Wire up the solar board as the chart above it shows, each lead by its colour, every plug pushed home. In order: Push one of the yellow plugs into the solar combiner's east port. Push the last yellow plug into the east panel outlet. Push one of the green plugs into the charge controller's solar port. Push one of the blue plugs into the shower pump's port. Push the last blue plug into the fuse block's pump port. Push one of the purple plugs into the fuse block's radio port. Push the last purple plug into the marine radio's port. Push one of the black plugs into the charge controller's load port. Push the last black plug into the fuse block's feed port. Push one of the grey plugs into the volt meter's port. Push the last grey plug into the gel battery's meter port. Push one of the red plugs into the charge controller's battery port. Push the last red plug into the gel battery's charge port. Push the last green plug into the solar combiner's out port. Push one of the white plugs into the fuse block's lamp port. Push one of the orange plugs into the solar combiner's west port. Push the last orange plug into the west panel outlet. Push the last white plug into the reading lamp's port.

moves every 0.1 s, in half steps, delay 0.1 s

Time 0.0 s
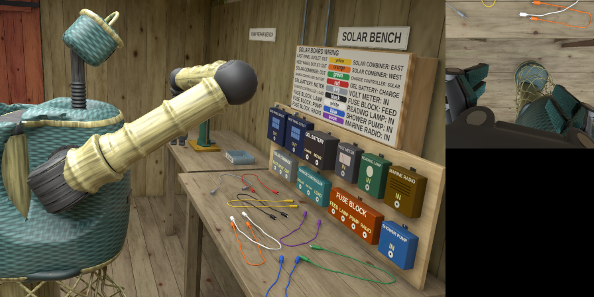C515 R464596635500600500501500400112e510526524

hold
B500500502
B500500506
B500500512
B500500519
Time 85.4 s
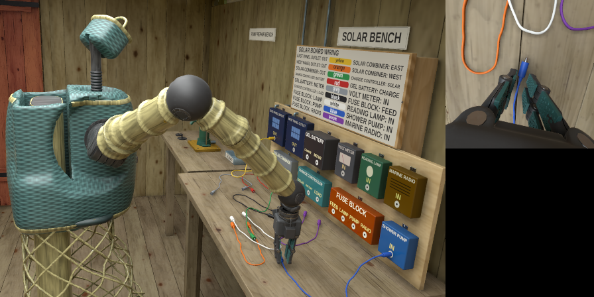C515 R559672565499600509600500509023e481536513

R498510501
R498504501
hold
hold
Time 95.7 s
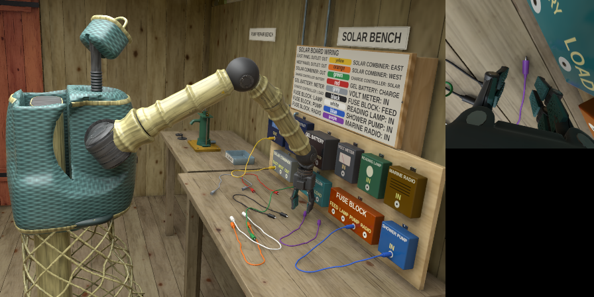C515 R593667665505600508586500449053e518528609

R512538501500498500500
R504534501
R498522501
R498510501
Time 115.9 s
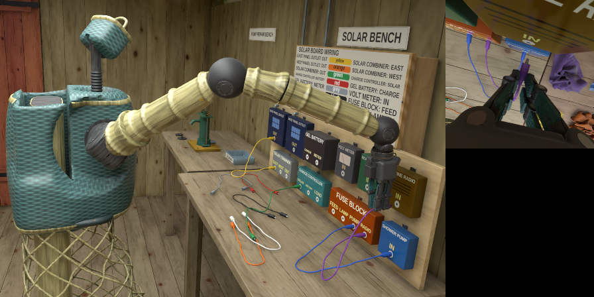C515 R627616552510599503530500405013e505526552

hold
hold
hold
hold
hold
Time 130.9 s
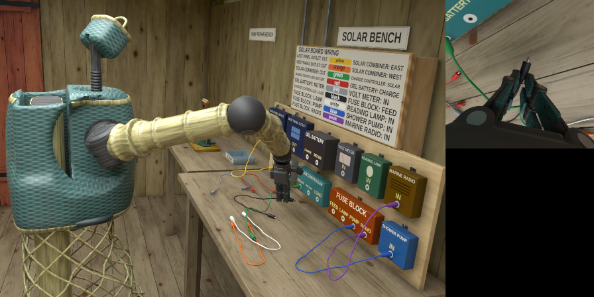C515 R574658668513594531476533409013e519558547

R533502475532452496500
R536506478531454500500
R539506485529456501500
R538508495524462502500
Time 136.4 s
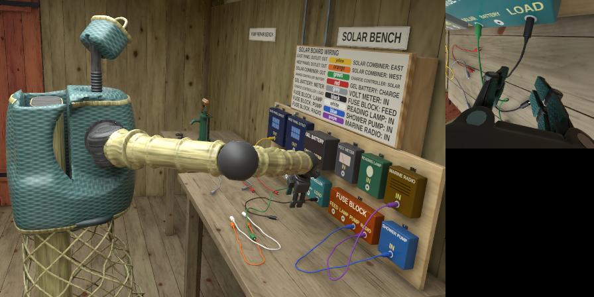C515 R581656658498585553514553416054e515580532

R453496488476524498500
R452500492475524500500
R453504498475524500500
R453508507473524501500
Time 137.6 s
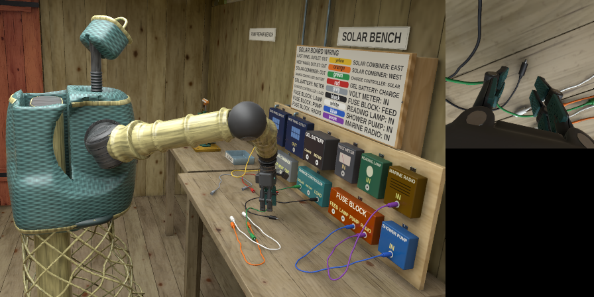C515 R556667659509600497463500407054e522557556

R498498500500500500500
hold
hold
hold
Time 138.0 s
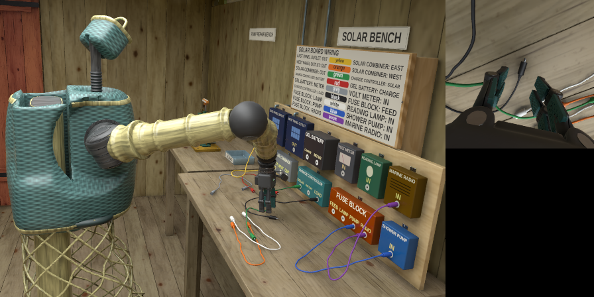C515 R555667659509600496463500407054e522557556

hold
hold
hold
hold
R500516500500500500469
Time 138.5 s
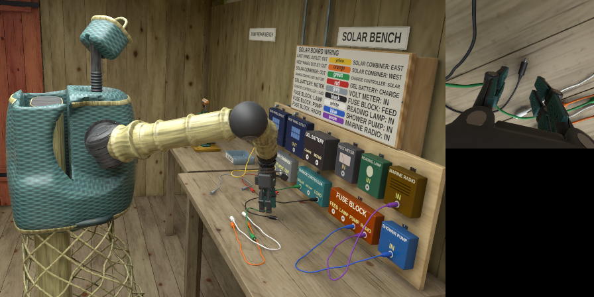C515 R555667659509600496463500407054e522557556

R500534500500498500500
R500538500
R500532500
R498520501
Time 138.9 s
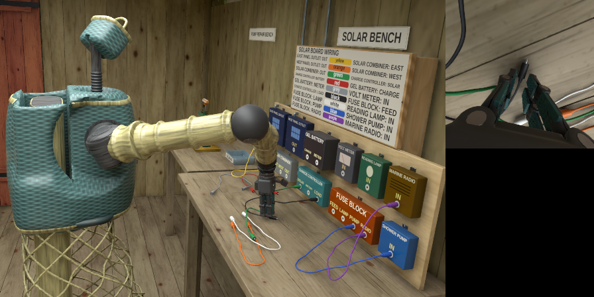C515 R555674659509600496464500407023e523559557

R498510501
R500504500
R500502500
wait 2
R500502500500500500477
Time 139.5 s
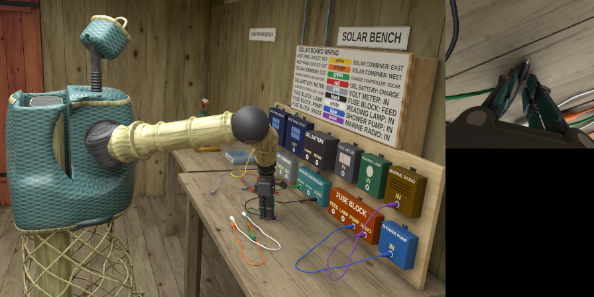C515 R555676659509600497464500407022e524561558

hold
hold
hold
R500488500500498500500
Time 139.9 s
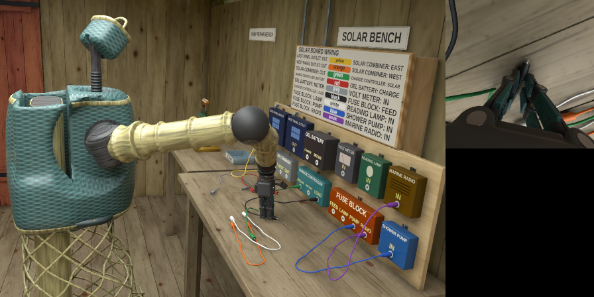C515 R555676659508600497464500407013e524561558

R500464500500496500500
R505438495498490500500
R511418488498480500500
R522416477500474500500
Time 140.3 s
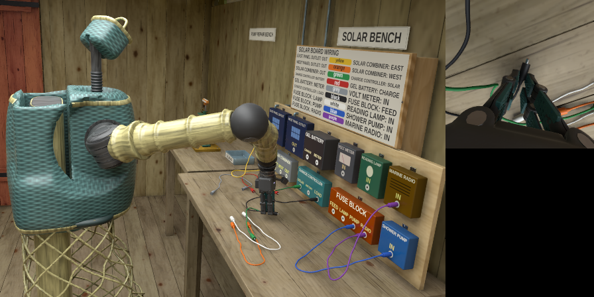C515 R556668658509600496468500405014e522557556

R536424462500472500500
R550448449500470500500
R559476439500470500500e482518450
R566496434499470498500e485526453
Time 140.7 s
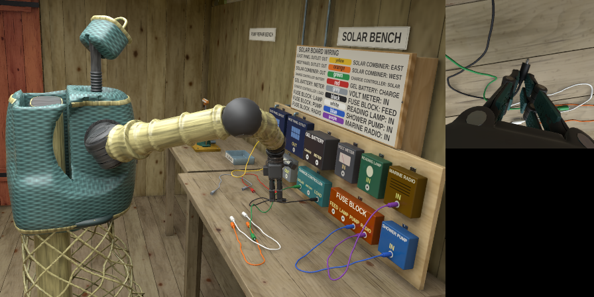C515 R566652649509600499492500400013e515555543

R570510437499470498500
R575516447499470498500
R583518457500470498500
R582518469500474498500
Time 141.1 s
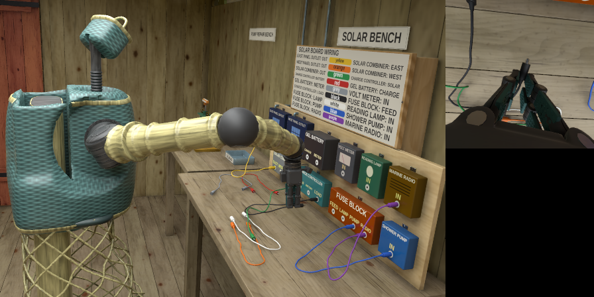C515 R582654635510600501515500401013e514561538

R580516485499478498500
R570514499499484498500
R553512509500492498500
R532506510
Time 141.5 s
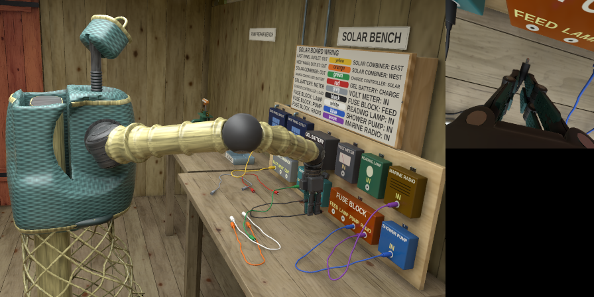C515 R597658632509600503529500404013e518564542

R512500509
hold
hold
hold
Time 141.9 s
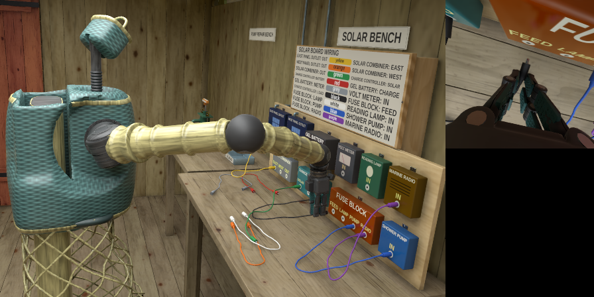C515 R602659634510599503530500404013e520565545

R500500500
hold
hold
hold
R508498510
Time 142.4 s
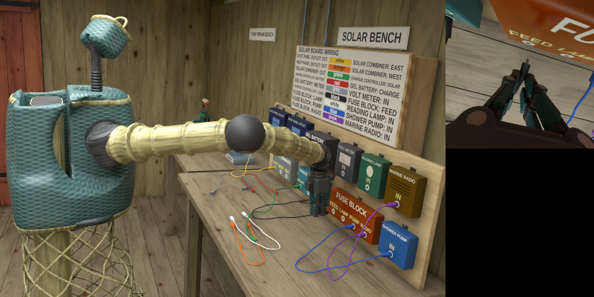C515 R602659634510599503530500404013e520565545

R518498519
R518500517
R514500510
R512498503
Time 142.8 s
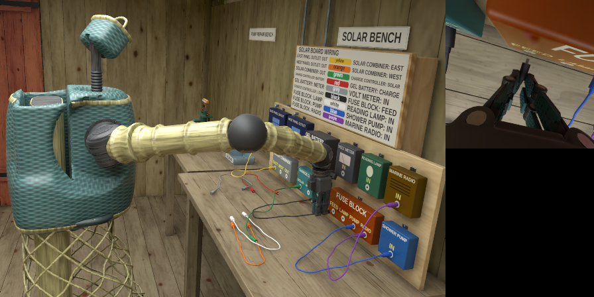C515 R605659637510599503530500404013e522565550

R510498502
R511500505
R511500505
R513498505
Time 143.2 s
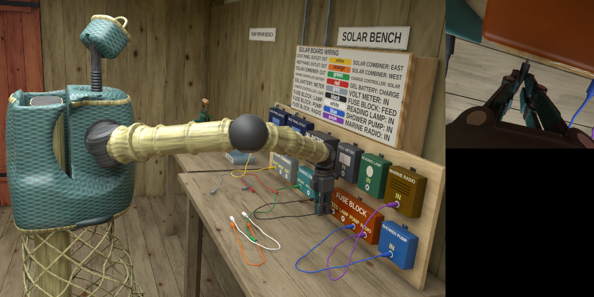C515 R607659637510599503530500404013e523565551

R516498504
R514498503
hold
hold
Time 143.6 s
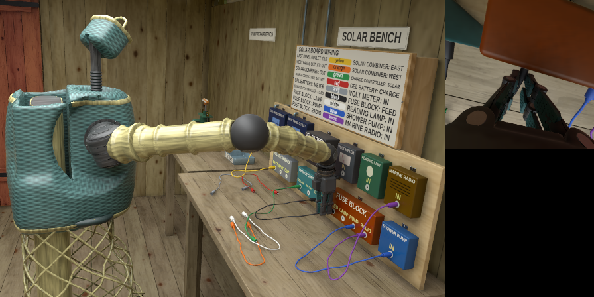C515 R609659638509600503530500405013e523566553

hold
hold
R510498502
R511498505
hold
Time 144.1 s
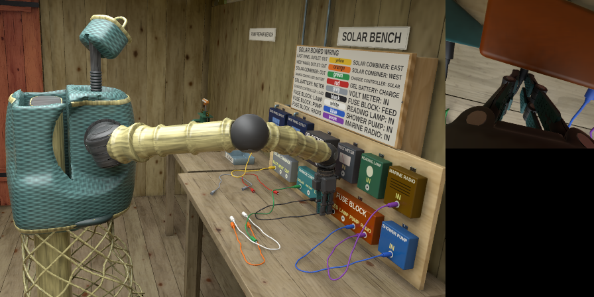C515 R609659638509600503530500405013e524566553

hold
R508500502
R502500500
R500498500
R498498500
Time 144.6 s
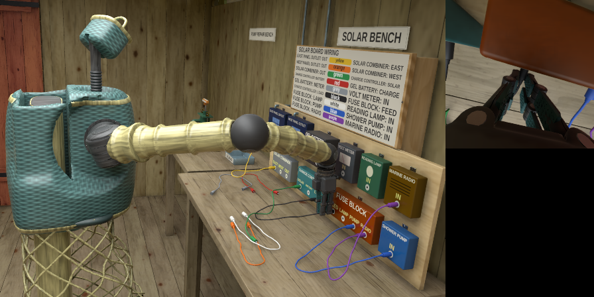C515 R609659638509600503530500404013e524566553

hold
R498498500
hold
hold
R498498500498500500540
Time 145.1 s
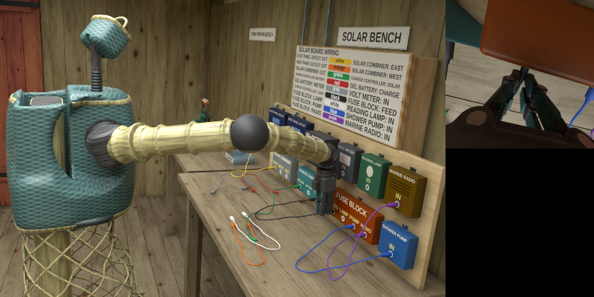C515 R609659638510599503530500405013e523566552

hold
hold
hold
R499498504
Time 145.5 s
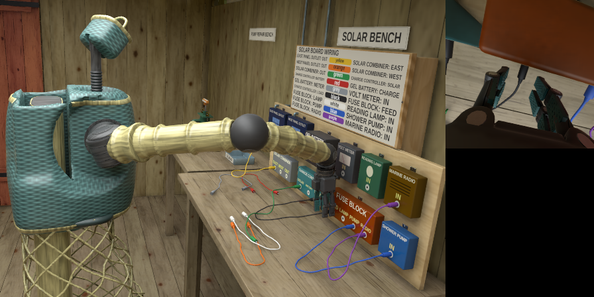C515 R609659637510599503530499405054e523566553

hold
R480494497
R449484489
R422476491500508500500
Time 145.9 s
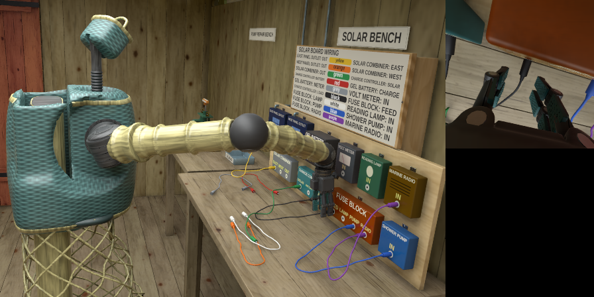C515 R604657636510599502530499405054e521564549

R406476497500522500500
R400478512500534500500
R399482526501542502500
R401486539501546502500
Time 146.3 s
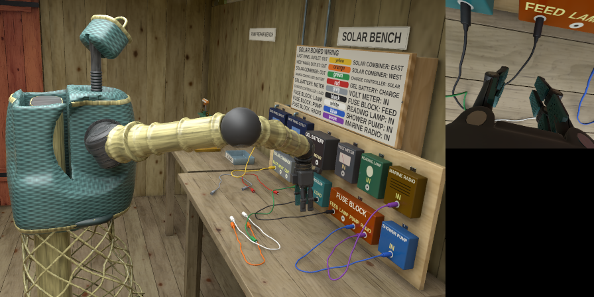C515 R583653638511599501507500400053e515558541

R405492548500548502500
R413496558500548502500e510478533
R418498570500548502500
R423502575500548502500
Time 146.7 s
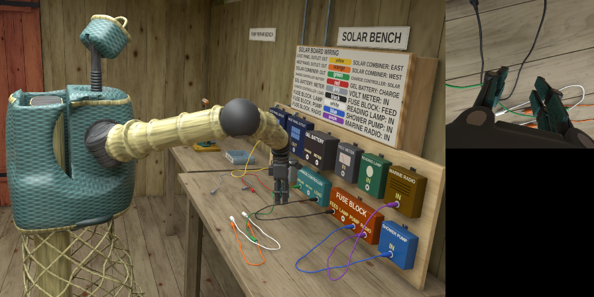C515 R563651651511599496470500405054e516552547

R428504581501548502500
R431504584501546502500
R431506584501546502500
R431506584501548502500
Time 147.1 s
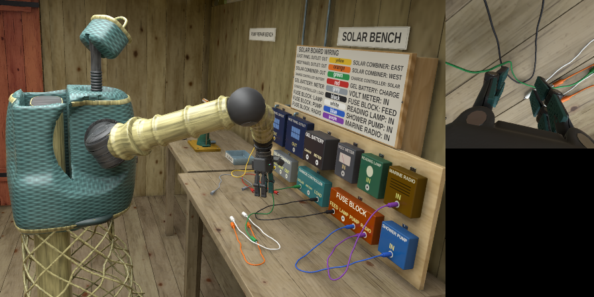C515 R549652666509599493442500419053e520547560

R434504582500548500500
R431504584500548500500
R431506584502546500500e511490587
R432506582502546500500
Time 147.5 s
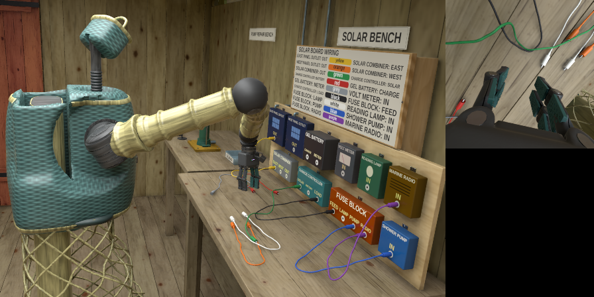C515 R534653685506599491416500446053e523542580

R432504580502548500500
R432504582502548500500
R432508582501546502500
R434512582502548500500
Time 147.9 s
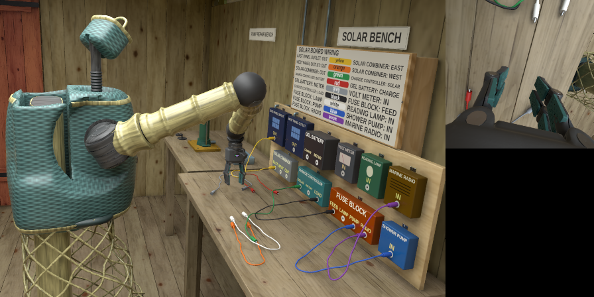C515 R519655703502599490402500479053e524539601

R434516580502548500500
R435522576502546500500
R443530572500542500500
R455538555500536500500
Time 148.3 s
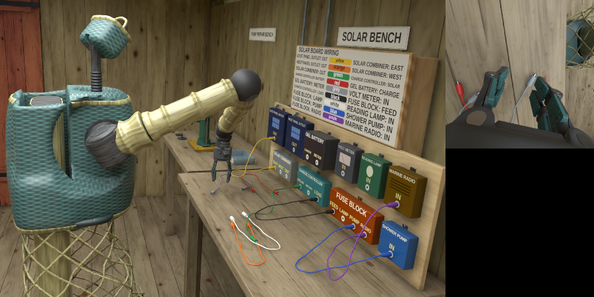C515 R503660722498599489402500519054e521539628

R473542534502528500500
R486532515502516500500
R495514503502506500500
hold
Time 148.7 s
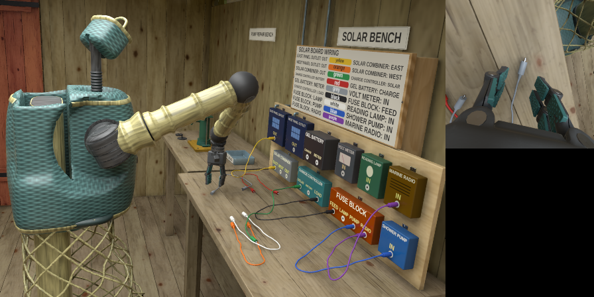C515 R499667727497599490405500532053e521541635

hold
hold
R500500500
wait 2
R500516500500500500469
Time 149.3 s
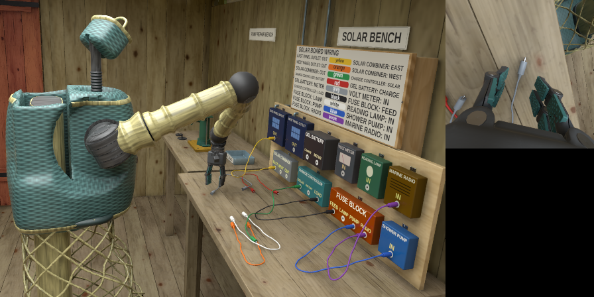C515 R499667727497599491405500533053e521541635

R502534499500502500500
R502538499
R502532500
R500520500
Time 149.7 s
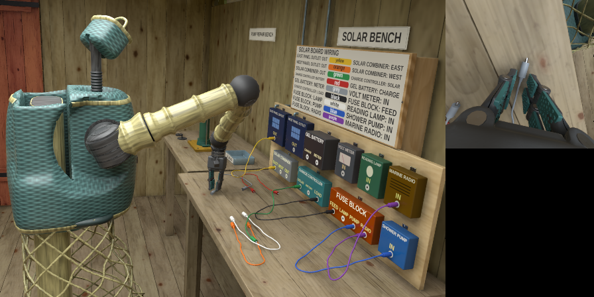C515 R500674727496599490406500533022e522544636

R500510500
R500504500
hold
hold
R500502502500500500490
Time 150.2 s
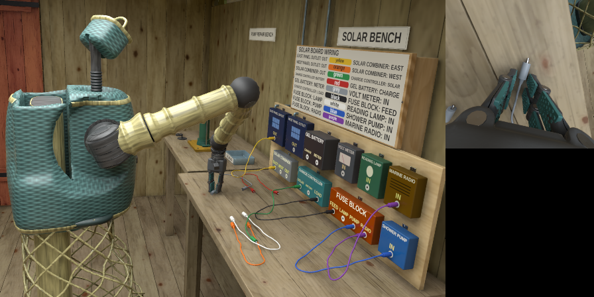C515 R500676727497600491406500533022e522546637

R500502502500500500490
R500502500500500500490
R498502500500500500485
hold
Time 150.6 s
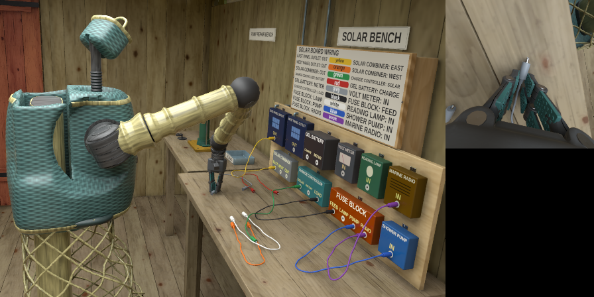C515 R500676727497600491406500533014e522546637

hold
R500486500
R500460500500498500500
R499430496500490500500
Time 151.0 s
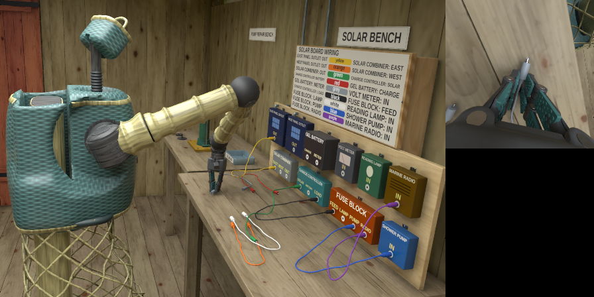C515 R500672727497600491406500533013e522544636

R499410489498478500500
R502400478498472500500
R503404462498470501500
R506418444500470502500
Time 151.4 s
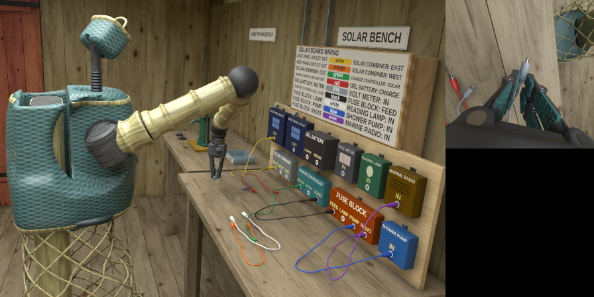C515 R500653723499600490401500517013e520536628

R507436423500470502500
R507460405498470500500
R509486397498470500500
R512502396498470501500
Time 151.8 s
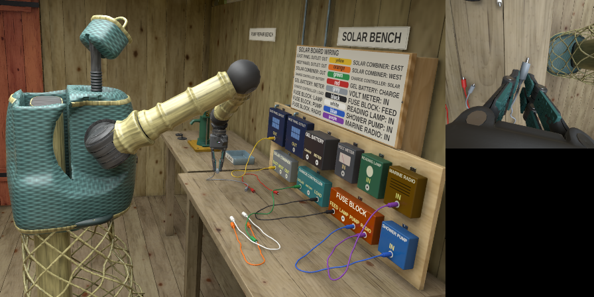C515 R501642705501600491400500494013e519529608

R512514396498470501500
R512518396498470500500
R516516395498470500500
R520510396498470500500
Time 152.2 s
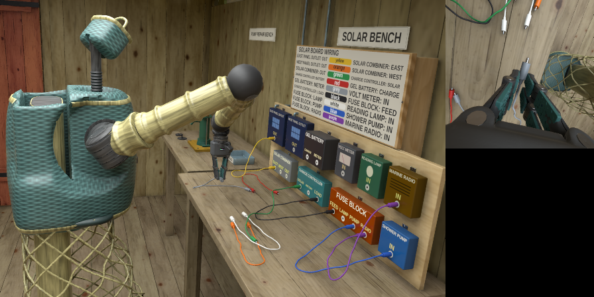C515 R504644682503600491404500470013e519532584

R524506397498470500500
R526502397498470500500
R529498400498470500500
R531494401498470500500
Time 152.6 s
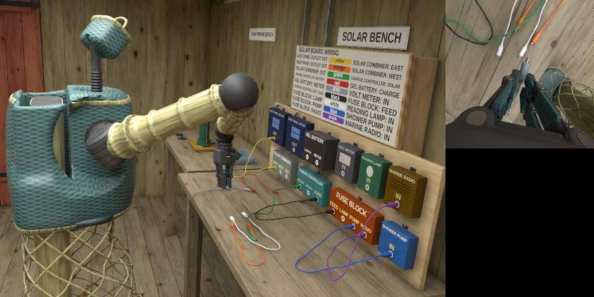C515 R510645659505600492414500449013e514537558

R536490400498470500500
R537488402498470500500e448546386
R541484403498470500500e444552389
R543482404498470500500e438552396
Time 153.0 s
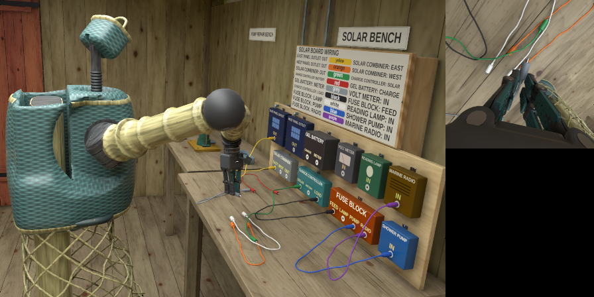C515 R519642634507600494430500428013e500549524

R545480404498470500500e435556405
R546478406498470500500e435560414
R548478409496470499500e439562423
R557476413496472499500e446554437
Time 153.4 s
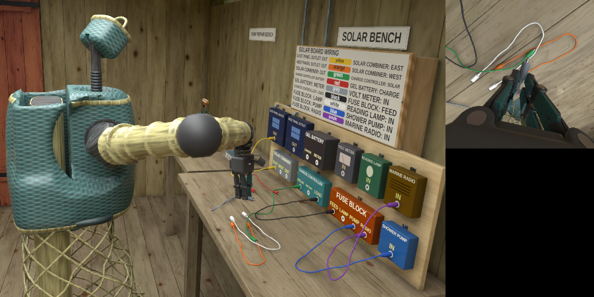C515 R529638613508600495449500414013e485563504

R565472422498472500500
R576468437498470500500
R585464458499470498500
R594462489499470498500
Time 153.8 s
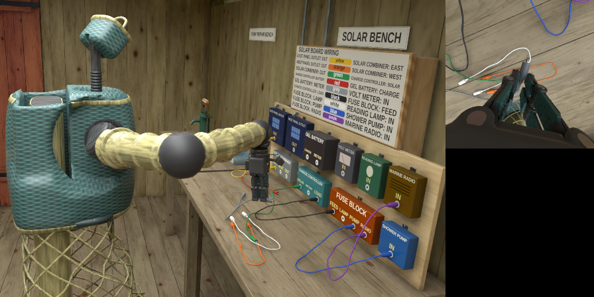C515 R543632600509600497467500406013e479569497

R595462518498470500500
R593464542499470498500
R587468557499470498500
R585470563500470498500
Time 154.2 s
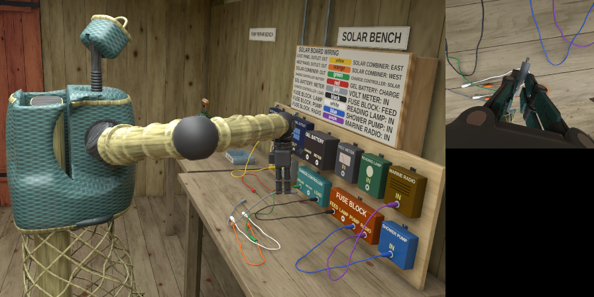C515 R563625605510600499490499401013e486560505

R588474561500470498500e558462574
R593476558500470498500e558474574
R593478555500470498500
R591480548501472496500
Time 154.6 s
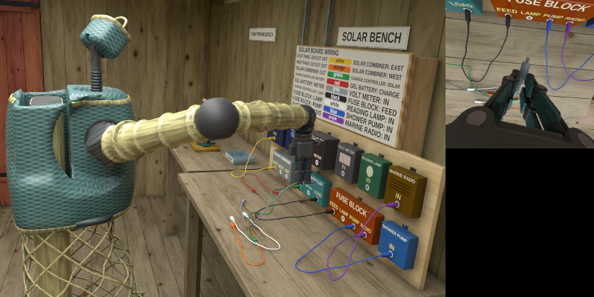C515 R582620617509600500513499401013e499550522

R591482541501474496500
R578486534500480498500
R562492526
R539494516
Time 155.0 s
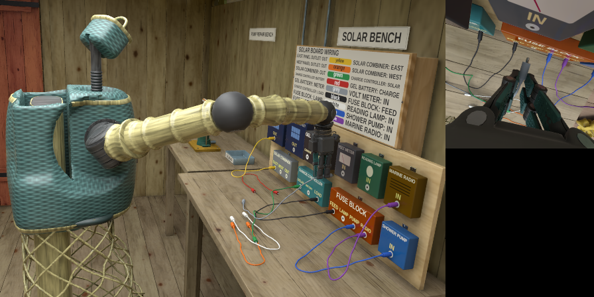C515 R601617625509600503530500405013e509548537

R516496508
hold
hold
hold
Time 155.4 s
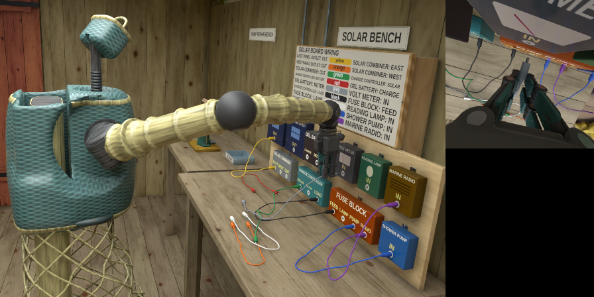C515 R604616626510599503530500405013e512548542

hold
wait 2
R508498510
R516498518
R518500519
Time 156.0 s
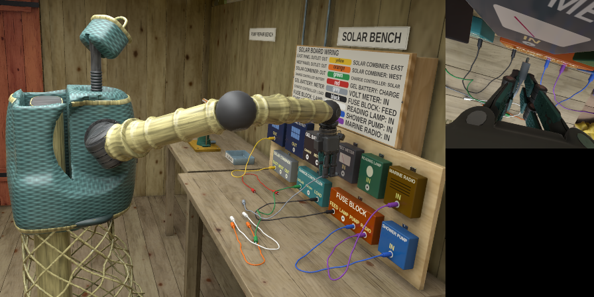C515 R605616627510599503530500404013e512548543

R515500508
R511498505
R509498504
R511498505
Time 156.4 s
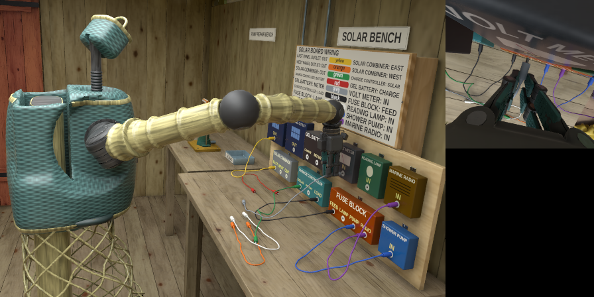C515 R609616630510599503530500404013e515548547

R511498505
R513498505
R517500506
hold
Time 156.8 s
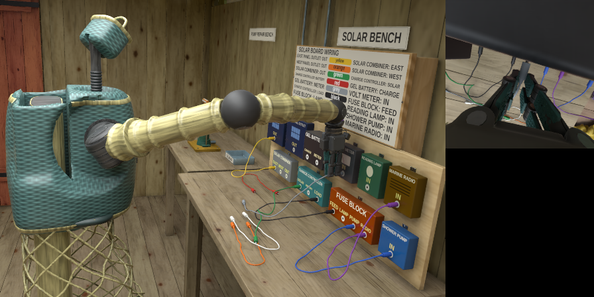C515 R611616630509600503530500404013e516548549

hold
hold
R510500502
R514498503
hold
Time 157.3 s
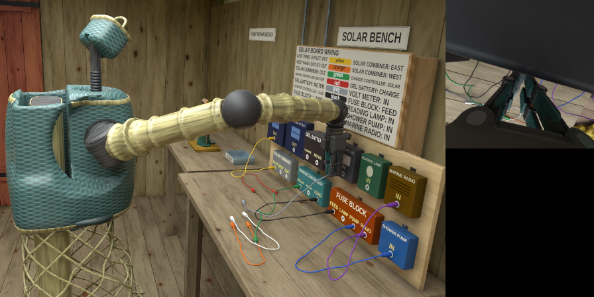C515 R611616630508600502530500405013e516548551

hold
R508498502
R502498500
R500498500
